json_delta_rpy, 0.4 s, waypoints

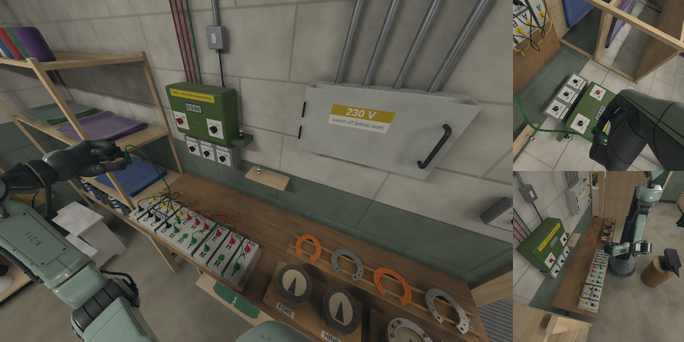R 623 -283 543, -57 -80 -18, 82 -58 0, 0, tips 22 43 129, 25 67 132, 8 54 76, -14 51 67. Base. Head -62 38. Camera 71 -76 839, 37 -70 -62, -88 -47 0

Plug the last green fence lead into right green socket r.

{"arm": {"position": {"x": 0.1, "y": -0.1, "z": 0.4}, "thumb": {"thumb_x": 4.3, "thumb_y": 27.5, "thumb_z": -18.3}, "index": {"index_x": 6.0, "index_y": -27.8, "index_z": -21.6}, "middle": {"middle_x": 0.0, "middle_y": -0.8, "middle_z": 0.5}, "ring": {"ring_x": 0.0, "ring_y": 0.0, "ring_z": -0.1}}, "base": {"forward": 0.2, "left": 0.0, "turn_left": 0.0}}
